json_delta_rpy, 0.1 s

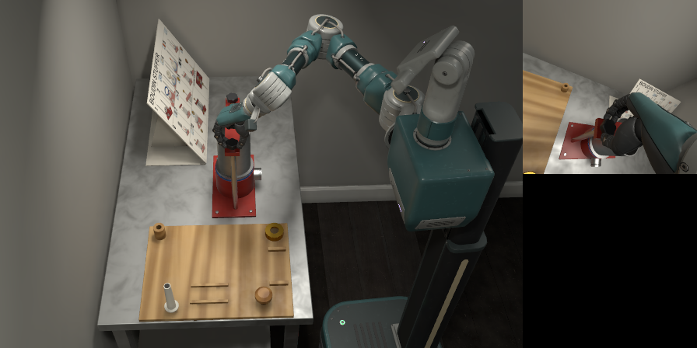R 475 -244 283, 0 0 -100, 90 -43 0, 22, tips 13 28 124, 24 64 124, 6 67 124, -9 41 57, -22 41 52. Base. Camera 519 886 1428, -7 -66 -75, -99 11 0

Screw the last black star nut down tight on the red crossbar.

{"arm": {"position": {"x": -0.4, "y": 0.8, "z": 0.4}, "rotation": {"roll": 0.1, "pitch": 0.0, "yaw": -3.8}, "grip": 0.08, "thumb": {"thumb_x": 1.2, "thumb_y": -0.4, "thumb_z": -0.4}, "ring": {"ring_x": -0.9, "ring_y": 0.7, "ring_z": -0.7}, "little": {"little_x": -0.3, "little_y": 0.9, "little_z": -0.6}}}
